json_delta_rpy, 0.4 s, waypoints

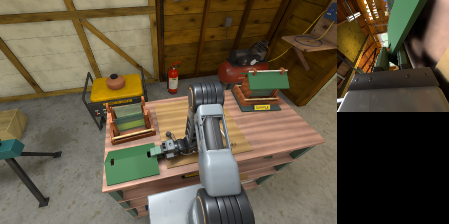R 369 147 918, -1 100 -10, 0 -10 -100, 22. Base. Head -12 48. Camera 17 150 1600, 65 -14 -74, -21 -98 0

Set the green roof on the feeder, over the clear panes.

{"arm": {"position": {"x": 0.3, "y": -0.7, "z": 24.9}, "rotation": {"roll": 3.8, "pitch": 0.1, "yaw": 0.0}, "grip": 0.00}}
